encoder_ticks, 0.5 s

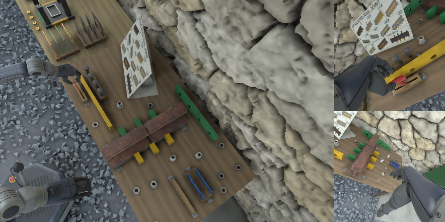R joints 44 77 -53 96 54 -98 34, 552 -232 387, 0 0 -100, 100 0 0, 96, tips 15 -12 123, 21 106 124, 4 106 125, -13 107 122, -28 104 102. L joints 49 57 -65 66 38 -60 20, 640 365 156, 1 0 -100, -98 -19 0, 22, tips 15 -29 124, 24 -65 125, 7 -65 125, -10 -41 66, -21 -39 60. Torso joints 668. Base. Camera 793 -414 1286, 21 34 -91, 92 -39 7
2552,2929,1443,3137,2662,938,2430,96,15,-12,123,21,106,124,4,106,125,-13,107,122,-28,104,102,2608,2702,1311,2795,2483,1360,2277,22,15,-29,124,24,-65,125,7,-65,125,-10,-41,66,-21,-39,60,668,0,0,2048

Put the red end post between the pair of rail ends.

2552,2929,1443,3137,2662,938,2430,96,15,-12,123,21,106,124,4,106,125,-13,107,122,-28,104,102,2605,2675,1306,2769,2468,1398,2267,22,15,-28,124,24,-65,125,7,-66,125,-10,-40,65,-21,-39,59,668,0,0,2048
